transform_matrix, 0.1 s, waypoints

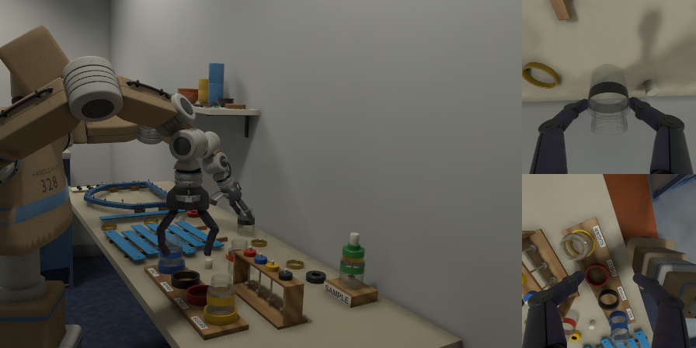R 440 -232 162, 0 0 -100, -100 0 0, 72, tips 0 -45 146, 0 44 147. L 633 393 63, 48 20 -85, -39 92 0, 56, tips 0 36 146, 0 -37 147. Base. Camera 458 -1267 527, 13 97 -18, 99 -13 4
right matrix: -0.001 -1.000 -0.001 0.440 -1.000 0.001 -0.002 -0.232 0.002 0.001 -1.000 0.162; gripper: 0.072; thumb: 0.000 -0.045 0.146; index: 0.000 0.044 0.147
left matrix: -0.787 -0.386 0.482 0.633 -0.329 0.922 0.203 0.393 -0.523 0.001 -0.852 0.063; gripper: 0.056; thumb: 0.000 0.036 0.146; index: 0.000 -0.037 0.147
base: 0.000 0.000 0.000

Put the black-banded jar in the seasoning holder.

right matrix: -0.003 -1.000 0.001 0.440 -1.000 0.003 -0.002 -0.232 0.002 -0.001 -1.000 0.163; index: 0.000 0.045 0.147
left matrix: -0.785 -0.386 0.485 0.633 -0.328 0.923 0.204 0.393 -0.526 0.001 -0.851 0.063; gripper: 0.040; thumb: 0.000 0.004 0.135; index: 0.000 0.009 0.128
base: 0.000 0.000 -0.001
